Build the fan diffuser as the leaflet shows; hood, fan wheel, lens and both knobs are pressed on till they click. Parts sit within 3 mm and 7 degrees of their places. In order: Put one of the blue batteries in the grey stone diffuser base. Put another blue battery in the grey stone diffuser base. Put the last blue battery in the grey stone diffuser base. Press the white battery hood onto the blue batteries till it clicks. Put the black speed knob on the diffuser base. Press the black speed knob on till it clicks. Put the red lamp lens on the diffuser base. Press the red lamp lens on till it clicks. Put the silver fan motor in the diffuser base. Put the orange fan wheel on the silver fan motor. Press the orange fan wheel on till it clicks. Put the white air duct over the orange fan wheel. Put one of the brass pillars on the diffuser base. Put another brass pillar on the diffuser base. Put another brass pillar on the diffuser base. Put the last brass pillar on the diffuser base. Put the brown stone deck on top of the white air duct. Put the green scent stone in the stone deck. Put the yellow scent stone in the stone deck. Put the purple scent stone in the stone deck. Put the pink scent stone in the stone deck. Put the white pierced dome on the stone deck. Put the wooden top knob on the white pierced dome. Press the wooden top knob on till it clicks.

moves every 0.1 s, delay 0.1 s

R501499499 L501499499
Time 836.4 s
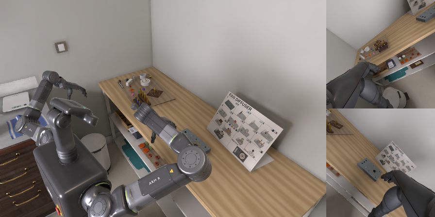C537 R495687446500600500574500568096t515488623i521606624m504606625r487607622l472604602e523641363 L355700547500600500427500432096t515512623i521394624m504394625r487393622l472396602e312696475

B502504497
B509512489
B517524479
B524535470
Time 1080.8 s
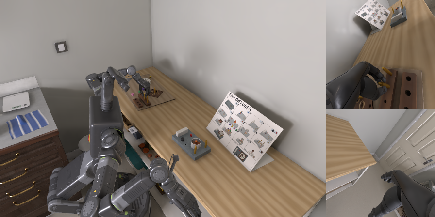C537 R518714367500600500587500451096t515488623i521606624m504606625r487607622l472604602e434708360 L459741621500600500406500533008t515468625i524446626m506444625r490460566l479461560e363707619

L500492500t501490498r500500497l500500497
L500489501t501491497i499503498m500504498
L500485501m500504498r500500497
L501472500i499504498m500505497r500500497l501499498
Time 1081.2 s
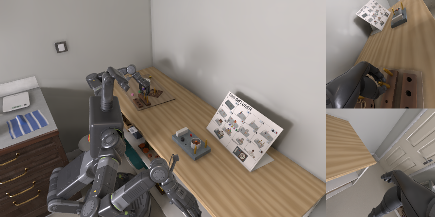C537 R518714367500600500587500451096t515488623i521606624m504606625r487607622l472604602e434708360 L458738621500600500406500533005t516465625i524445625m506445625r490460563l479461557e363707620

L502461498t500491497l501499498e513499508
L508456492t500490497i499505499m499506498r500500497l501499498
L515460482500501500500t500489497m499506498r500500497l500500498
L526476467500502500500l500500498
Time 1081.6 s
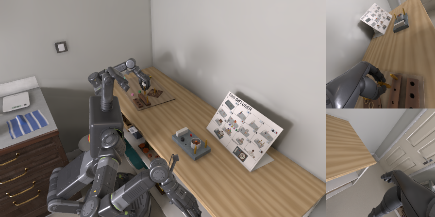C537 R518714367500600500587500451096t515488623i521606624m504606625r487607622l472604602e434708360 L460723619500600500406500533005t516465624i524446625m507445625r490460561l479460555e368706622

L536491455500503500500i499505498r500499497l500500498
L540500450500503500500
L540502449500503500500m500506497l500499498
L540502448
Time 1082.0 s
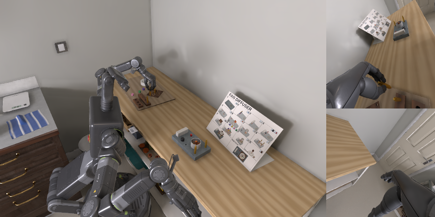C537 R518714367500600500587500451096t515488623i521606624m504606625r487607622l472604602e434708360 L473717603500600500407500536004t516465624i524446625m506445625r491459557l479460552e382700628

L540502449499502500500r499499499e553482506
L539502450499503500500e555481501
L540501449500503499500e558480496
L539502450500503499500e559482490
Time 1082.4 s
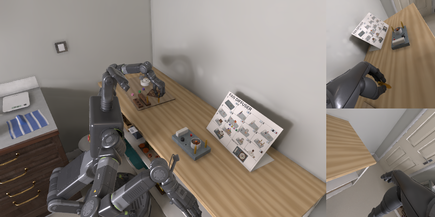C537 R518714367500600500587500451096t515488623i521606624m504606625r487607622l472604602e433708360 L490718581499600500408499540004t516465624i524446625m506445625r490458556l478459551e405692630

L539501450
L539502450500502499500
L539502450500503499500
L539502450499503500500e555488471
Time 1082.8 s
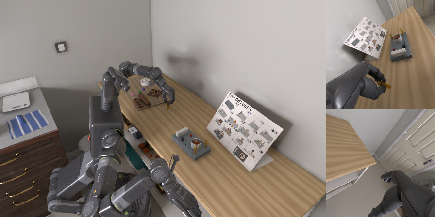C537 R519714367500600500587500451096t515488623i521606624m504606625r487607622l472604602e434708360 L507719559500600500410499543004t516465624i524446625m506445625r490458556l478459551e431685624

L539501450499503500500
L539501451500502499500
L539501451500502499500
L539501451500503499500e543496455
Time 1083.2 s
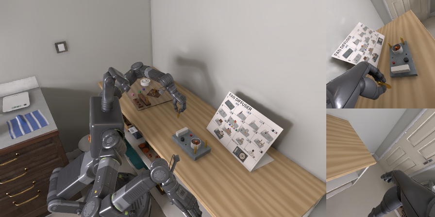C537 R519714367500600500587500451096t515488623i521606624m504606625r487607622l472604602e434708360 L524720538499600500412499547004t516465624i524446625m506445625r490458556l478459551e454681610

L539501451500503499500e539497452
L538501452500502499500e534500451
L536504454500502499500e531503449
L528513466
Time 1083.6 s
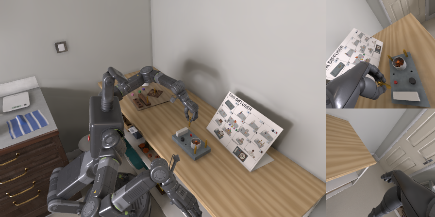C537 R519714367500600500587500451096t515488623i521606624m504606625r487607622l472604602e434708360 L541722516499600500414499550004t516465624i524446625m506445625r490458556l478459551e471681590

L517523480499501499500
L508528492
L502525499
L499515502500500499500
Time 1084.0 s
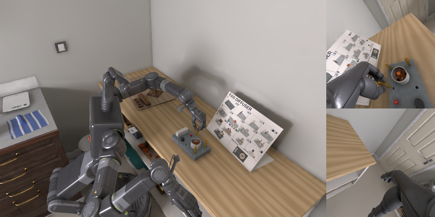C537 R519714367500600500587500451096t515488623i521606624m504606625r487607622l472604602e434708360 L550730505499600500415499552004t516465624i524446625m506445625r490458556l478459551e478686579

L499505502
hold
hold
Lt499490497i499503499m499507497r500499500l500499500
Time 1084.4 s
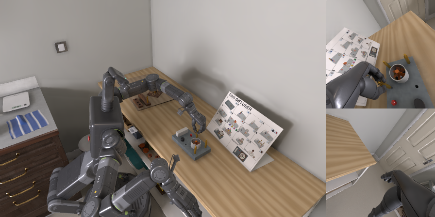C537 R519714367500600500587500451096t515488623i521606624m504606625r487607622l472604602e434708360 L550735505500600500415500552004t516465624i524446625m506445625r490458556l478459551e479688579

hold
L498498501
L497497501
hold
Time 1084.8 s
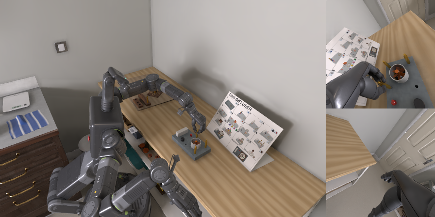C537 R519714367500600500587500451096t515488623i521606624m504606625r487607622l472604602e434708360 L550734505500600500415500552004t515465624i524446625m506445625r490457556l478458551e478688579

L498498501t499492498i499503499m500506497
Lt499493498i499502499m500505497
hold
hold
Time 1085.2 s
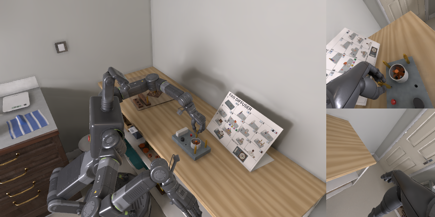C537 R519714367500600500587500451096t515488623i521606624m504606625r487607622l472604602e434708360 L549734505500600500415500552005t515465625i524446625m506445625r490457556l478458551e478688580

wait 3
L499500501
L499502500
L499503500
L498502500
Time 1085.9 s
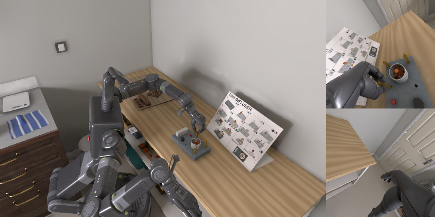C537 R519714367500600500587500451096t515488623i521606624m504606625r487607622l472604602e434708360 L549735505500600500415500552005t515465624i524446625m506445625r490457556l478458551e478688580

L498501500
L499501501
L499501501
L499501501
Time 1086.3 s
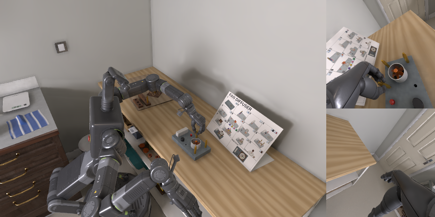C537 R519714367500600500587500451096t515488623i521606624m504606625r487607622l472604602e434708360 L549736505500600500415500552005t515465624i524446625m506445625r490457556l478458551e478689580

L499501501
L499502501
hold
hold
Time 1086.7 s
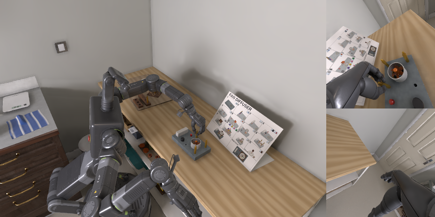C537 R519714367500600500587500451096t515488623i521606624m504606625r487607622l472604602e434708360 L549738505500600500415500552005t515465624i524446625m506445625r490457556l478458551e479689580

Lt499492497m500506497
Lt499491497m500507497
Lt499489497i499504499
L499501501m499507496
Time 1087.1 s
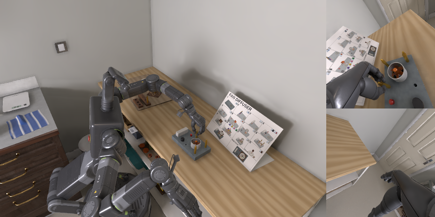C537 R519714367500600500587500451096t515488623i521606624m504606625r487607622l472604602e434708360 L549738505500600500415500552005t515465624i524446625m506445625r490457556l478458551e479690580

L499504501t499490497
L499504501
L499503501
hold
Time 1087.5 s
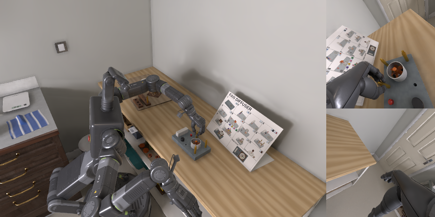C537 R519714367500600500587500451096t515488623i521606624m504606625r487607622l472604602e434708360 L549739505500600500415500552004t515465624i523446625m505446625r490457556l478458551e479690580

hold
Lt500492498i500502499m500505498
L499499501t500497499i500501499m500502499
Lt500501500i500499500m500499500
Lt500501500i500499500m500499500
Lt500502500i500498500m500498500
